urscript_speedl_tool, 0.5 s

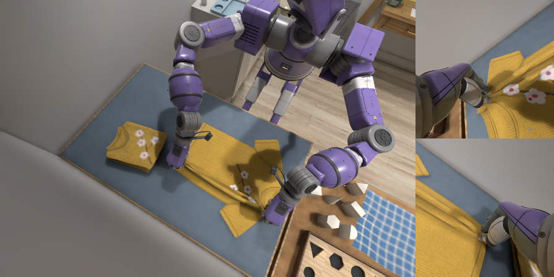R -83 761 213, 0 100 0, -49 0 -87, 0, tips 16 35 124, 22 49 125, 4 47 125, -12 47 122. L 245 760 29, 0 100 0, 49 0 87, 0, tips 15 -35 125, 21 -50 125, 4 -49 126, -12 -47 122. Base. Camera 785, 3 92 40, 100 -3 0

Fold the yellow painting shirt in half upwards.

speedl(in_tool([-0.002, 0.003, -0.077, -0.03, -0.01, 0.00]), a=5) # right
rq_move(255) # right
set_thumb([0.000, 0.000, 0.000]) # right
set_index([0.000, 0.000, 0.000]) # right
set_middle([0.000, -0.002, -0.002]) # right
set_ring([0.000, 0.000, 0.000]) # right
speedl(in_tool([-0.001, -0.004, -0.076, 0.03, 0.01, 0.00]), a=5) # left
rq_move(254) # left
set_thumb([0.000, 0.000, 0.000]) # left
set_index([0.000, 0.000, 0.000]) # left
set_middle([0.000, 0.000, 0.000]) # left
set_ring([0.000, 0.000, 0.000]) # left
set_base([0.000, 0.000, 0.000])
